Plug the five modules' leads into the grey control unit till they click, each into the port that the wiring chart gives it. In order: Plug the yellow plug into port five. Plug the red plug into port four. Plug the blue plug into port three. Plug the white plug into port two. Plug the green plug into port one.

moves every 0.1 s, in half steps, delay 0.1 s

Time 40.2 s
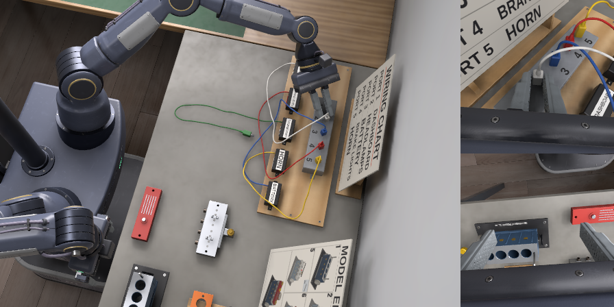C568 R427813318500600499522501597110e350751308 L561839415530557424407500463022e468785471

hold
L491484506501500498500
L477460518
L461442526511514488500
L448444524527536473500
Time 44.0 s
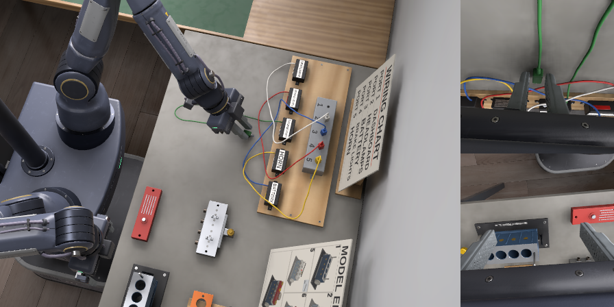C568 R427813318500600499522501597110e350750308 L510851409554582479536500593020e437751463

hold
L500498500500500500480
hold
hold
hold
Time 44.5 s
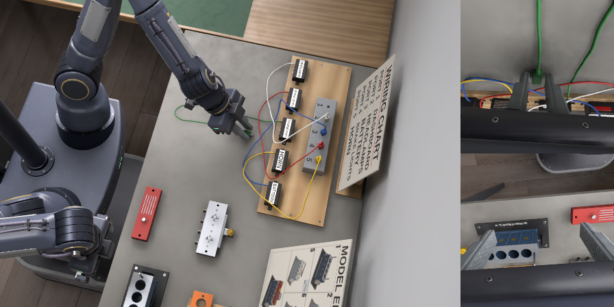C568 R427813318500600499522501597110e350750308 L510851409554582479536500593019e438752463

L497498500
hold
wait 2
L503474502496492505500
L511448505489484512500
L519432509475468524500
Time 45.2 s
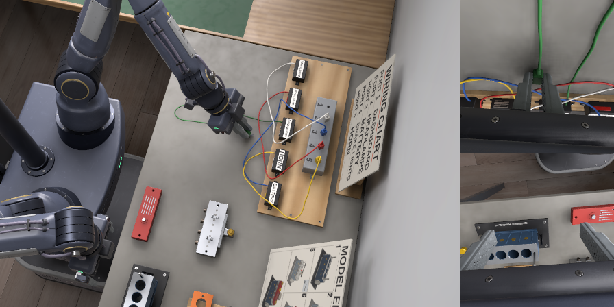C568 R427813318500600499522501597110e350750308 L511850409553582480534501594012e437752464

L527436510464456536500
L536440512458448541500
L547440514457446543500
L556444519457444543500
L562450520457444543500e547534517
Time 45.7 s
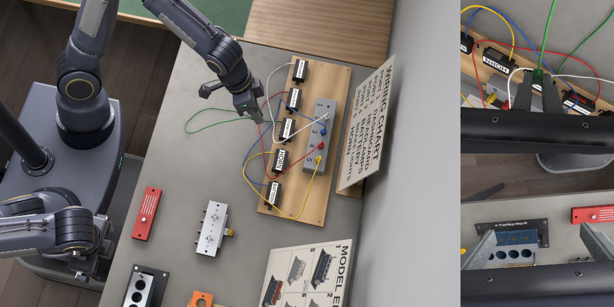C568 R427813318500600499522501597110e350750308 L519834412537588471491534594012e436753469

L568456522454442543500
L569462524455444541500
L574470524457444543500
L574476524457444543500
L572486520458444541500
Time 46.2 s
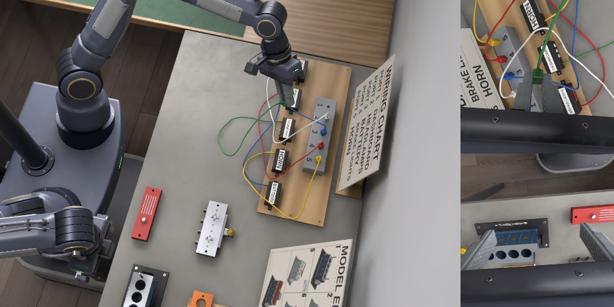C568 R427813318500600499522501597110e350750308 L536823418522584451434550556012e450764472

L571494522457442543500
L566504518457444543500
L561512518458444541500
L555524513458444541500
L547534510459446539500
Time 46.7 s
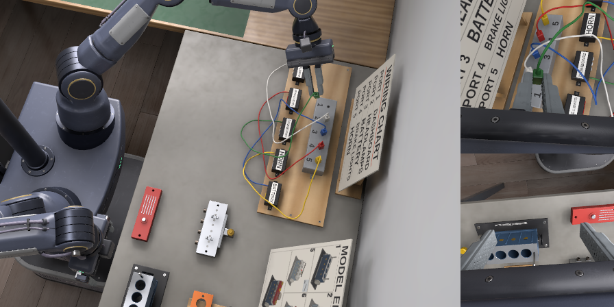C568 R427813318500600499522501597110e350750308 L554823423522570432404528498012e464778472

L537544507466456532500
L526548504477470521500
L514532501
L504514501496496502500
hold
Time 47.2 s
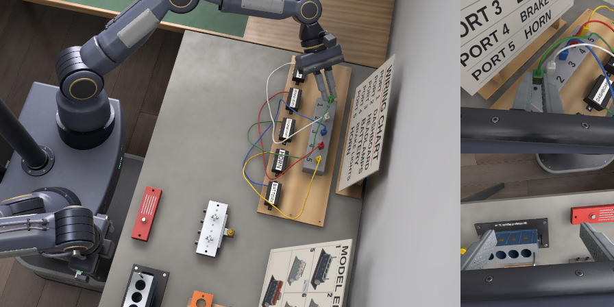C568 R427813318500600499522501597110e350750308 L563833425530558424407500463012e468787474

hold
hold
hold
L497496498
hold
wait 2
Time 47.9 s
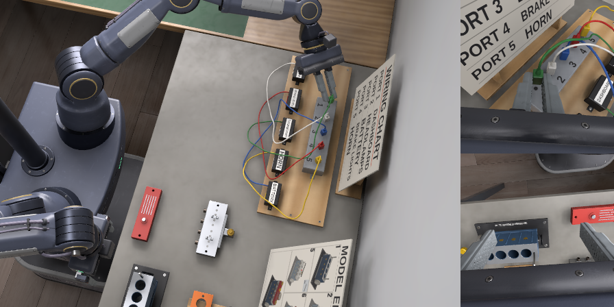C568 R427813318500600499522501597110e350750308 L563833424530557424407500463012e468787474

L497510500
L497520500e502514507
L498522499e504516508
L498518499
L498516499
L497518500
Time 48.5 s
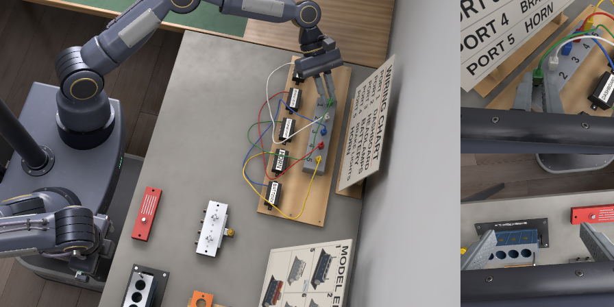C568 R427813318500600499522501597110e350750308 L563837424530557424407500463012e469789476

L497518500
L499520502
L499520502
hold
hold
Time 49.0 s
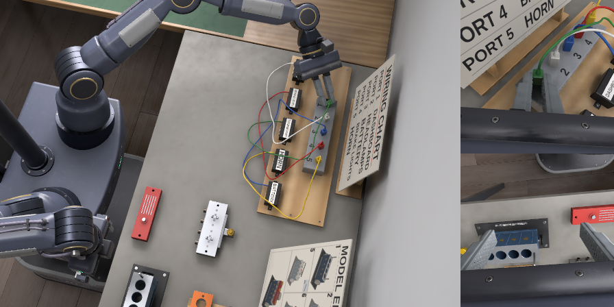C568 R427813318500600499522501597110e350750308 L563840424531556423407500463012e469791477

L497502500
L497496500
hold
hold
hold
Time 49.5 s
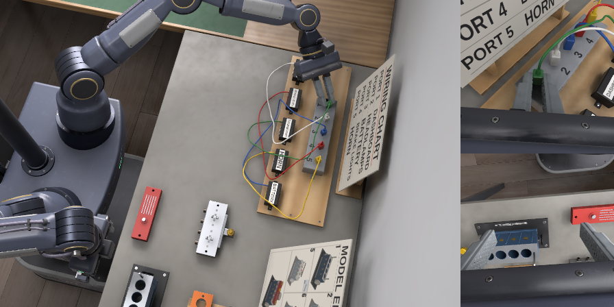C568 R427813318500600499522501597110e350750308 L563840424530557424407500463012e469791476

hold
L497496500500500500510
L497496500500500500508
hold
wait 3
L496492505
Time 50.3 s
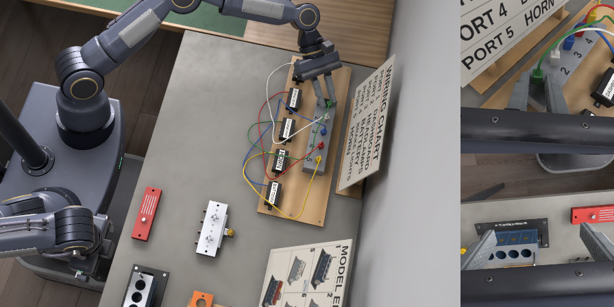C568 R427813318500600499522501597110e350750308 L563840425530557424407500463020e469790476

L491478516
L483460530
L475444541
L467434548500500500540
L462430549
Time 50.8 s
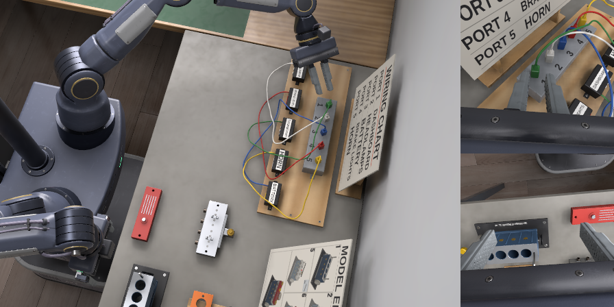C568 R427813318500600499522501597110e350750308 L559831431530557424407500463020e465786479

L458432544
L454432543
L456438537
L462448529
L473466517
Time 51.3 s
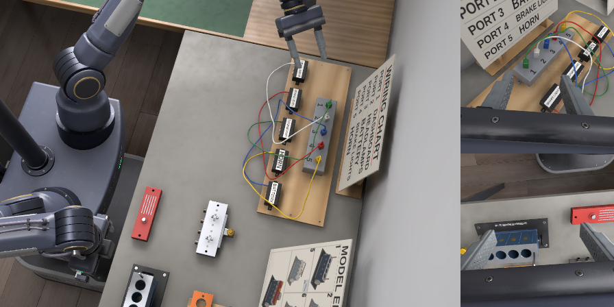C568 R427813318500600499522501597110e350750308 L549815442531557424407500463060e454775483

L485484507
L496496502
hold
hold
hold
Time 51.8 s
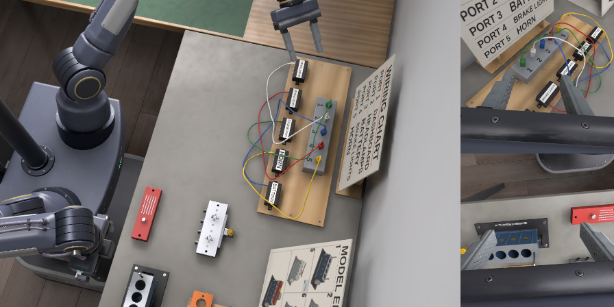C568 R427813318500600499522501597110e350750308 L547812444530557424407500463060e451772484

hold
hold
hold
hold
hold
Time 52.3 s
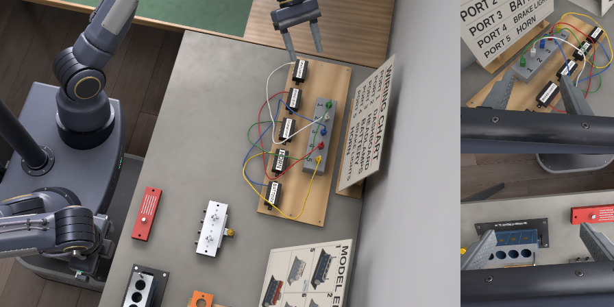C568 R427813318500600499522501597110e350750308 L547812444530557424407500463060e451772483

hold
hold
hold
hold
hold
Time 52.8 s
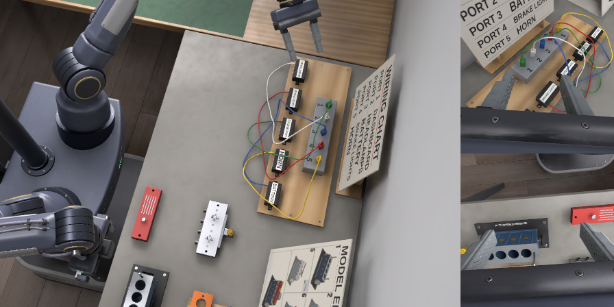C568 R427813318500600499522501597110e350750308 L547812444530557424407500463060e451772483

done
